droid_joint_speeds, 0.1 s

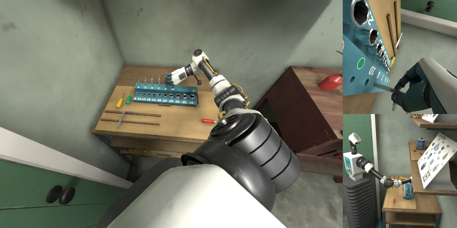R joints 24 51 62 112 -81 -154, 523 -454 125, 85 25 -46, -28 96 -1, 0, tips 16 37 125, 17 56 126, 7 45 64, -10 43 57, -22 42 52. Torso joints 447. Base. Head -43 55. Camera 44 -55 658, 42 -38 -82, -68 -74 0

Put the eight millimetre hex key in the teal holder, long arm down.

[0.10, -0.12, -0.23, -0.12, -0.07, -0.16, 1.00, 0.000, 0.000, 0.000, 0.000, 0.000, 0.000, 0.000, 0.000, 0.000, 0.000, 0.000, 0.000, 0.000, 0.000, 0.000, 0.000, 0.000, 0.000, 0.00, 0.00, 0.00]
